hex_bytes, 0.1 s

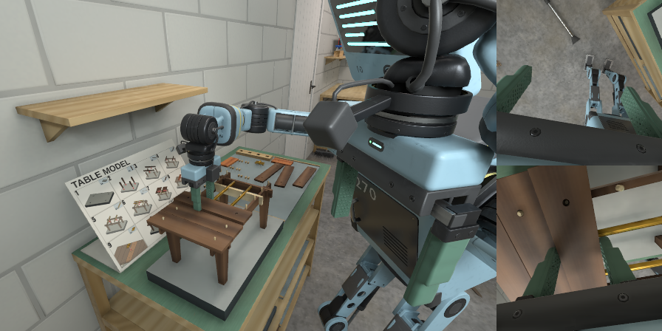R -118 400 611, -1 100 0, 46 0 89, 49. L 130 181 207, 0 100 0, -23 0 97, 110. Base. Camera 621, 1 43 90, 100 -1 0

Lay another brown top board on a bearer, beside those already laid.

7FF7F880D800800800A54800800800800800800000800800800
